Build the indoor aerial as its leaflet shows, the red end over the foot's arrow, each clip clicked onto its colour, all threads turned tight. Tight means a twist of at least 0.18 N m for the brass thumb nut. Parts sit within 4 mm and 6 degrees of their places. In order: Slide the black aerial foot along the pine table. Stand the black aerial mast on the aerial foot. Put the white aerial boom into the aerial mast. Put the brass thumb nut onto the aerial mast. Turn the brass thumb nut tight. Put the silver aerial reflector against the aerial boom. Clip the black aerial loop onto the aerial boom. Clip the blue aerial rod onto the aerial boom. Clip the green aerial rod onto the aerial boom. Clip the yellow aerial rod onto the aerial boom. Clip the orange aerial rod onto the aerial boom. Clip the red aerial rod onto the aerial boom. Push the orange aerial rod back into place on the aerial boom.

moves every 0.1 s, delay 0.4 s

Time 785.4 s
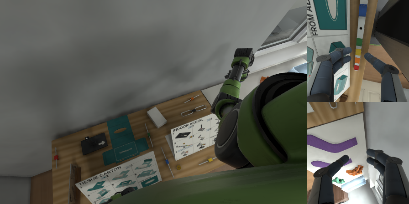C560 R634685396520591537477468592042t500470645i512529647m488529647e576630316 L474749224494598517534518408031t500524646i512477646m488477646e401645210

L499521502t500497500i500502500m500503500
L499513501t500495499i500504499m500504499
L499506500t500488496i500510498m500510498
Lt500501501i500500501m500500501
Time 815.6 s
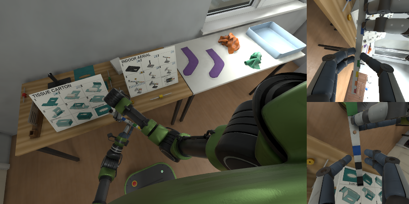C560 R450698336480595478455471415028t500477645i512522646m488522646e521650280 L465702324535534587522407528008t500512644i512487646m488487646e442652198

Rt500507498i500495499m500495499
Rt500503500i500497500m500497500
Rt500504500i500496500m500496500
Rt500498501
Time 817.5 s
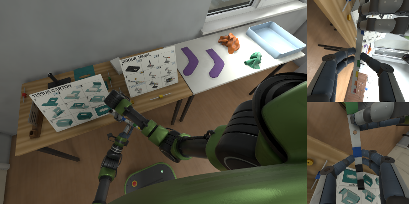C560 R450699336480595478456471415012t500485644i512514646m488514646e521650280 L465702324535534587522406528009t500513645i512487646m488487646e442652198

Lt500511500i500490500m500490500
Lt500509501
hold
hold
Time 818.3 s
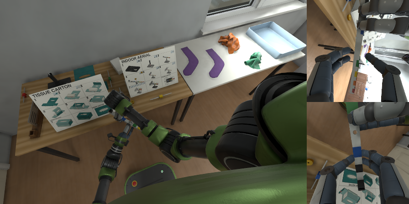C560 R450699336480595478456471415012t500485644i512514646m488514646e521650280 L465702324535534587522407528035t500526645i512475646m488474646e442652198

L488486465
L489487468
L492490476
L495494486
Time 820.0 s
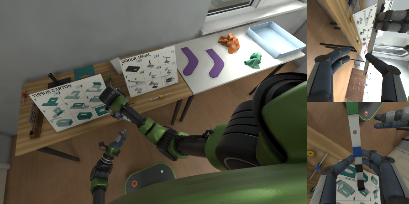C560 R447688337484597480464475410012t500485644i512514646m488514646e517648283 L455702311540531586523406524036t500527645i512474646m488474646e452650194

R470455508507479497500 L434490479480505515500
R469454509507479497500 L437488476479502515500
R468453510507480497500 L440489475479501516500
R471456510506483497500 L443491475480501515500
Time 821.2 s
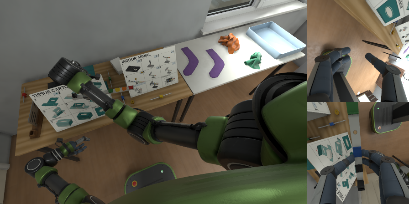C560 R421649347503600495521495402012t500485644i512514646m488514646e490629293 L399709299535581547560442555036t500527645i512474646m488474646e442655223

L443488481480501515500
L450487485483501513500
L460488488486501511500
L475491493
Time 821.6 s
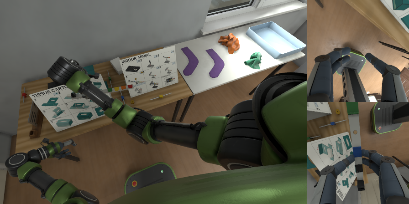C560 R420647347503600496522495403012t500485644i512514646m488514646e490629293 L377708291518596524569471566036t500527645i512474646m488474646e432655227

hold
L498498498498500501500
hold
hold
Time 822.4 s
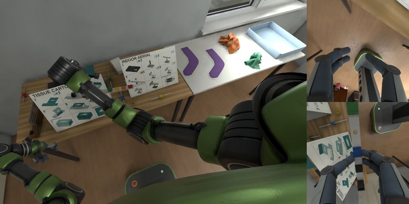C560 R420647347503600496522495403012t500485644i512514646m488514646e490629293 L356704285500600500573500568036t500527645i512474646m488474646e420652233

B518511500
B524515499
B530518499
B535521499
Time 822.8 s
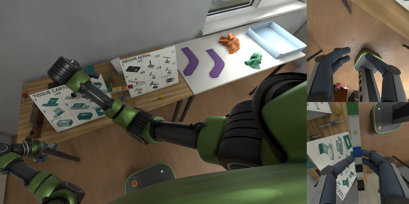C560 R420647347503600496522495403012t500485644i512514646m488514646e489629294 L355703285500600500573500568036t500527645i512474646m488474646e420652234

B539523500
B544526499
B548529499
B552531499
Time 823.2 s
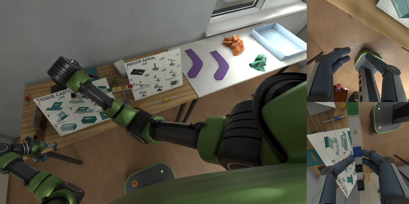C560 R420648348503600496522495403012t500485644i512514646m488514646e491629293 L355704285500600500573500568036t500527645i512474646m488474646e421652233

B554533499
B557534499
B558535499
B559535499
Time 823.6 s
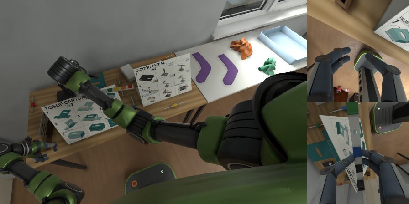C560 R420647347503600496522495403012t500485644i512514646m488514646e491629292 L355704285500600500573500568036t500527645i512474646m488474646e422652232

B559536499
B559536499
B559535499
B557534499
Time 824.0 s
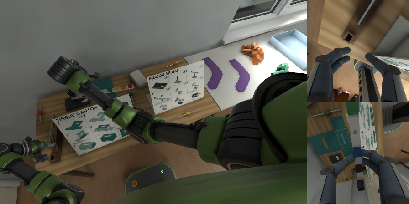C560 R420648347503600496522495403012t500485644i512514646m488514646e490629293 L356704285500600500573500568036t500527645i512474646m488474646e420652234

B555533499
B551531499
B548529499
B544526499
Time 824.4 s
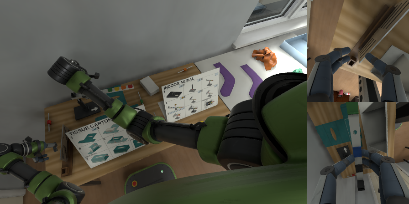C560 R420648347503600496522495403012t500485644i512514646m488514646e493629291 L356704285500600500573500568036t500527645i512474646m488474646e423652231

B540524500
B535521500
B529518499
B524514499
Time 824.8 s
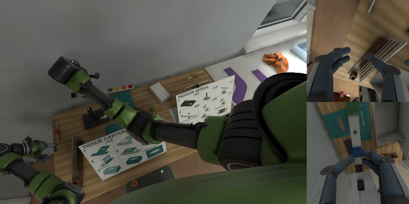C560 R421648347503600496522495403012t500485644i512514646m488514646e493629291 L356704284500600500573500568036t500527645i512474646m488474646e423652231

B518511500
B512507500
B506503500
hold
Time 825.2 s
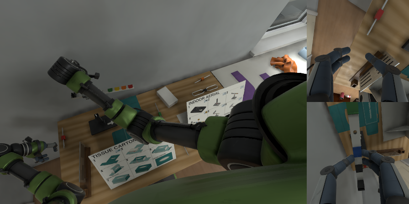C560 R421648347503600496522495403012t500485644i512514646m488514646e492629292 L357704284501600500573500568036t500527645i512474646m488474646e422652232

hold
hold
hold
hold
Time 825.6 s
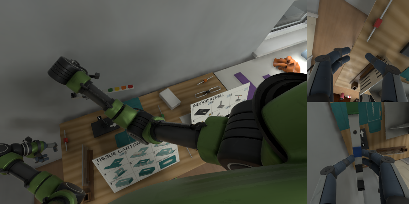C560 R421648347503600496522495403012t500485644i512514646m488514646e491629293 L357704284501600500573500568036t500527645i512474646m488474646e421652233

R494512492500499500500
R489525482500497500500
R483539471500495500500
R479547466500494500500
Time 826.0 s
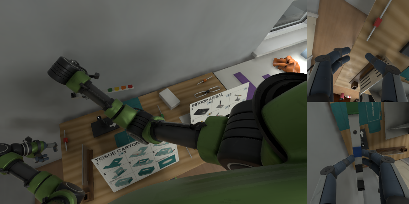C560 R420647347503600496522495403012t500485644i512514646m488514646e489629293 L356704285500600500573500568036t500527645i512474646m488474646e420652234

R476552463500493500500
R476555463500492500500
R477557466500492501500t500520491i500480490
R480557469500493501500
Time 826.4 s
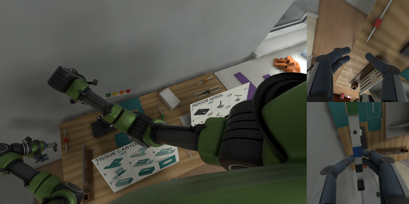C560 R417654343503600496524495403012t500485644i512514646m488514646e490631290 L356704285500600500573500568036t500527645i512474646m488474646e420652233

R486553477500495501500
R492545485500496501500
R497531493
R500517497
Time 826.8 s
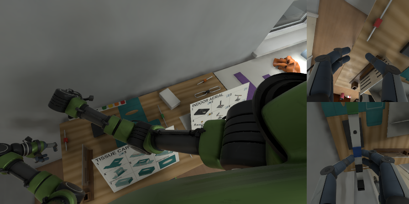C560 R407675330504600496534495406012t500485644i512514646m488514646e490633284 L356704285500600500573500568036t500527645i512474646m488474646e420652234

hold
hold
hold
hold
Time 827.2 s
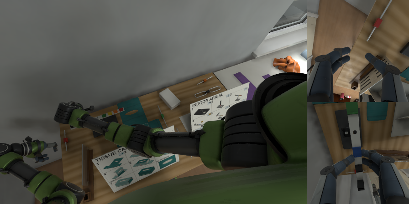C560 R404689325504600496538495408012t500485644i512514646m488514646e490634281 L356704285500600500573500568036t500527645i512474646m488474646e420652234

R501499500
hold
R499500505501500499500
R497500509
R495501513501501499500
R495504513501501499500
R497507510
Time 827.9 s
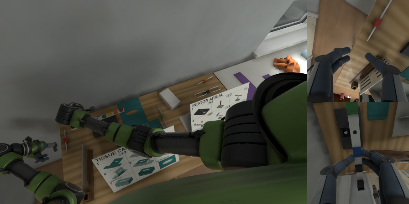C560 R404690325503600496538495408012t500485644i512514646m488514646e490634281 L356704285500600500573500568036t500527645i512474646m488474646e420652234

R499510505
R501508502
R501504500
hold
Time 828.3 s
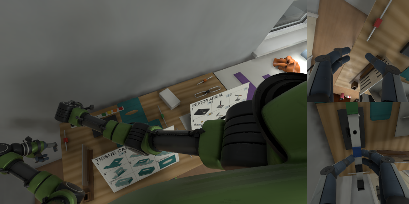C560 R402691329504600497537495407012t500485644i512514646m488514646e487631283 L356704285500600500573500568036t500527645i512474646m488474646e420652234

R501500499
hold
hold
hold
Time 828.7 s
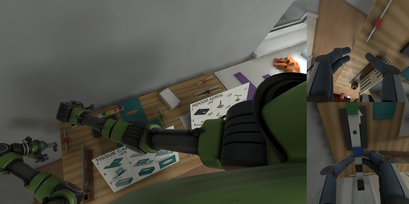C560 R402694331505600497537496407012t500485644i512514646m488514646e486630284 L356704285500600500573500568036t500527645i512474646m488474646e420652234

R502503499
R502507499
R502510499
R502510500
R501507500
hold
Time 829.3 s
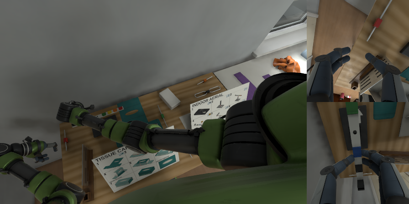C560 R402694331505600497537496407012t500485644i512514646m488514646e486630284 L356704285500600500573500568036t500527645i512474646m488474646e420652234

hold
hold
Rt500516494i500485493m500486494
Rt500505498i500495498m500495498
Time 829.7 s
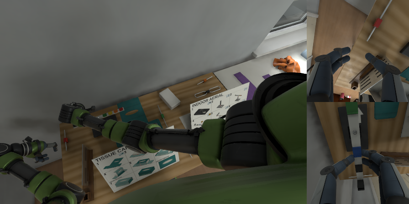C560 R402698331505600497537496407012t500485644i512514646m488514646e486629284 L356704285500600500573500568036t500527645i512474646m488474646e420652234

Rt500499500i500501500m500501500
Rt500498500i500502500m500502500
Rt500497500i500503500m500503500
Rt500496500i500504500m500504500
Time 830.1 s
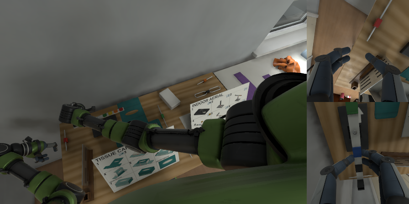C560 R402698331505600497537496407012t500485644i512514646m488514646e486629284 L356704285500600500573500568036t500527645i512474646m488474646e420652234

Rt500493500i500506500m500507500
Ri500506500
Rt500496501
Ri500502501
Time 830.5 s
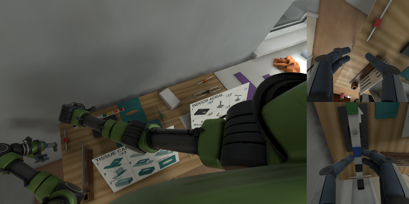C560 R402698331505600497537496407017t500482645i512517646m488517646e486629284 L356704285500600500573500568036t500527645i512474646m488474646e420652234

hold
hold
R502498499
R502494499
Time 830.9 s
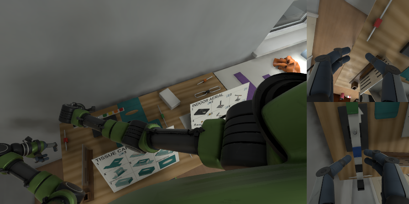C560 R402698331505600497537496407029t500476645i512522646m488522646e486629284 L356704285500600500573500568036t500527645i512474646m488474646e420652234

R501488499
R501481500
R502476500500501500500t500496500i500504500m500504501
R508474502500505502500t500493500i500507500m500507501
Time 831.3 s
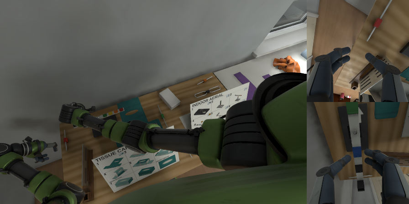C560 R402698331505600497537496407032t500475646i512524647m488523646e486629284 L356704285500600500573500568036t500527645i512474646m488474646e420652234

R518474504499511504500
R533477509498521507500
R546480515498529509500
R556483521497535511500
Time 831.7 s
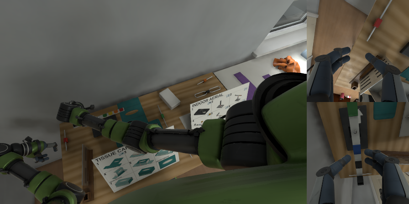C560 R402693331505600497537496407033t500474646i512524647m488524646e486630284 L356704285500600500573500568036t500527645i512474646m488474646e420652234

R561485524497536512500
R564486526497537513500
R565487527497537513500
R566487528497537513500
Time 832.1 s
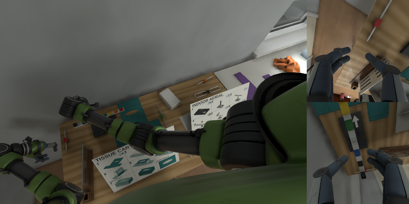C560 R410686333497600496518496402045t500468646i512530647m488530647e494636284 L356704285500600500573500568036t500527645i512474646m488474646e420652234

R567486528498537513500
R568486528498536514500
R568486527499536514500
R568485526499536514500
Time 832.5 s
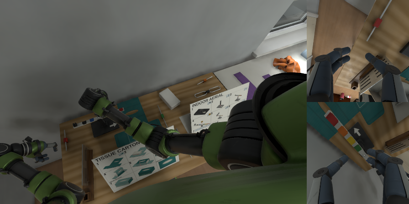C560 R429681341481598497478493403045t500468646i512530647m488530647e509645283 L356704285500600500573500568036t500527645i512474646m488474646e420652234

R568484524499536514500
R569484523500536515500
R569483520500536515500
R569483518501536516500
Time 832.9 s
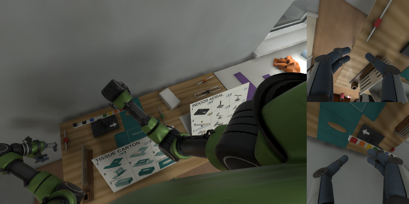C560 R451677351465594506442484420045t500468646i512530647m488530647e523650281 L356704285500600500573500568036t500527645i512474646m488474646e420652234

R569482516501536516500
R568482514502535516500
R568481512502535516500
R567480509502535516500
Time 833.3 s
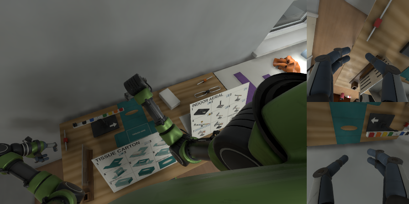C560 R470672358456588520421473446045t500468646i512530647m488530647e533653276 L356704285500600500573500568036t500527645i512474646m488474646e420652234

R567480507502536516500
R566481504503536516500
R566481501503536517500
R565482498504535517500
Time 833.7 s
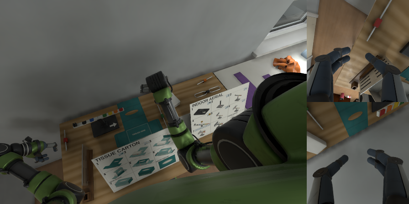C560 R495665364453577543412455484045t500468646i512530647m488530647e541655270 L355704285500600500573500568036t500527645i512474646m488474646e419652234

R564483495504535517500
R562484493504535517500
R560485491504535518500
R559488488503535518500
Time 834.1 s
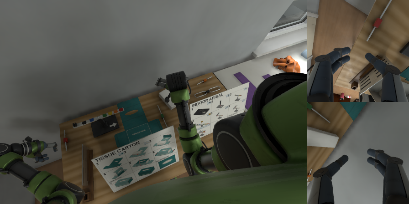C560 R514659366460569561420441514045t500468646i512530647m488530647e545655263 L355704285500600500573500568036t500527645i512474646m488474646e419652234

R557490486503535518500
R555493483503535518500
R553496481503535518500
R551500479502535519500
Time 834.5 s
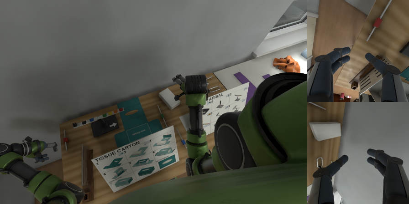C560 R538653365477558578448424540045t500468646i512530647m488530647e546655257 L355704285500600500573500568036t500527645i512474646m488474646e419652234

R546503478501533518500
R533504483500523513500
R518502490500513507500
hold
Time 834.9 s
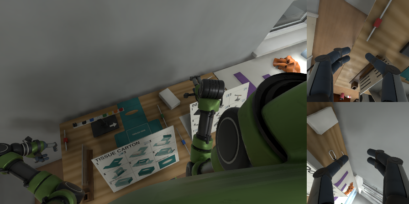C560 R557650360499552585484416551045t500468646i512530647m488530647e544655251 L355704285500600500573500568036t500527645i512474646m488474646e419652234

R502500499
hold
hold
hold
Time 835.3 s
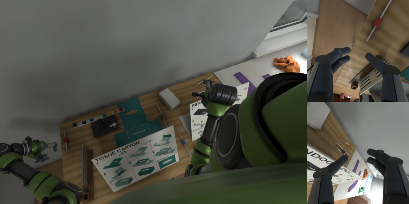C560 R569651355515552584512415551045t500468646i512530647m488530647e541654248 L355704285500600500573500568036t500527645i512474646m488474646e419652234

R513505491500510506500
R526510482499521513500
R535517473499530518500
R535522469498533520500
R532527467497533521500
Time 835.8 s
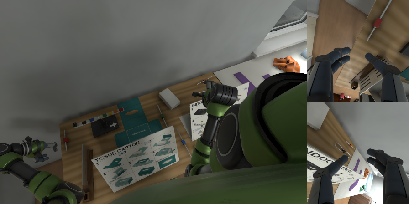C560 R569651354516552584515415550045t500468646i512530647m488530647e541654248 L355704285500600500573500568036t500527645i512474646m488474646e419652234

R528532466495533521500
R523536465494533522500
R518540463493532522500
R513544461493532522500
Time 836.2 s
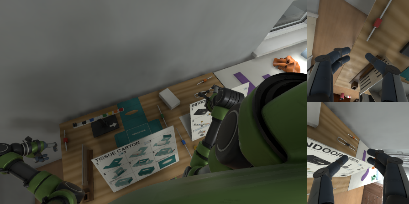C560 R579656347529557577542420543045t500468646i512530647m488530647e538654245 L355704285500600500573500568036t500527645i512474646m488474646e419652234

R508547459492531522500
R502550458491531523500
R496551457489530523500
R490552457489529523500
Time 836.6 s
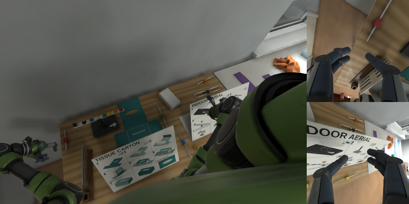C560 R587667336539570560573437526045t500468646i512530647m488530647e532652242 L355704285500600500573500568036t500527645i512474646m488474646e419652234

R485552457488528523500
R479551457488528522500
R474549457488527522500
R469547458488525522500 L501499499
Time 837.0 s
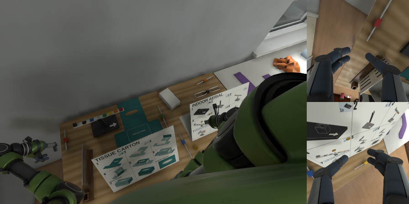C560 R588684322537584539591460501045t500468646i512530647m488530647e525651241 L355704285500600500573500568036t500527645i512474646m488474646e419652234

R467545461488523521500
R470540468490519517500
R476534476492514513500
R486524485495508508500
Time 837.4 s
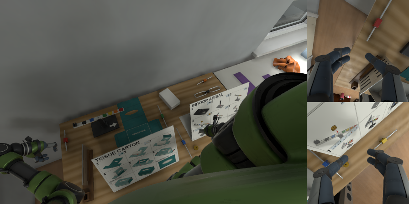C560 R581701307522596517595482474045t500468646i512530647m488530647e518649240 L355704285500600500573500568036t500527645i512474646m488474646e419652234

R493514493
hold
R500502499
hold
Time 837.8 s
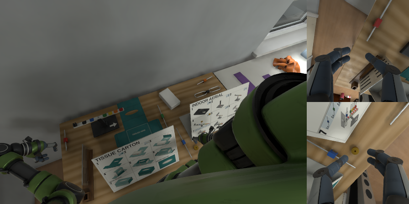C560 R570715296504600502589498454045t500468646i512530647m488530647e513647240 L355704285500600500573500568036t500527645i512474646m488474646e419652234

hold
hold
R502508502
R503517504
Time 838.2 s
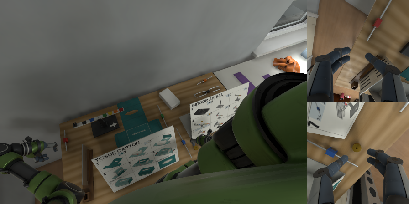C560 R568719294500600500587500451045t500468646i512530647m488530647e512647240 L355704285500600500573500568036t500527645i512474646m488474646e419652234

R503527505500499500500
R503531504t500501500i500499500m500499500
R502529502t500505499i500496499m500496499
R501522501t500503500i500498500m500498500
R501513500t500506499i500495499m500495499
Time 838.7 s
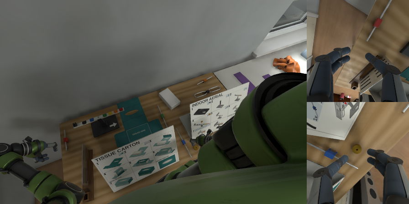C560 R569721295500600500587500451045t500468646i512530647m488530647e513647240 L355704285500600500573500568036t500527645i512474646m488474646e419652234

Rt500500501i500499500m500501500
R501502499t500499500i500501500m500501500
Rt500503500i500497500m500496500
Rt500512500i500489500m500488500
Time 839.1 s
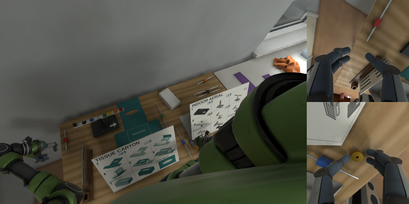C560 R569731296500600500588500452040t500471645i512528647m488528647e516648241 L355704285500600500573500568036t500527645i512474646m488474646e419652234

R501500499500500501500
Rt500501500i500499500m500499500
Rt500505497i500497498m500496498
Rt500511495i500493497m500491497
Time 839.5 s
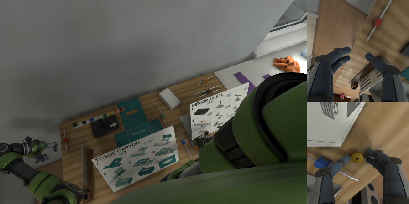C560 R569732296500600500588500452038t500472645i512527646m488527646e517649242 L355704285500600500573500568036t500527645i512474646m488474646e419652234

R501499500t500515494i500489496m500488496
R501492500t500508497i500493498m500492497
R501485500
R500482499
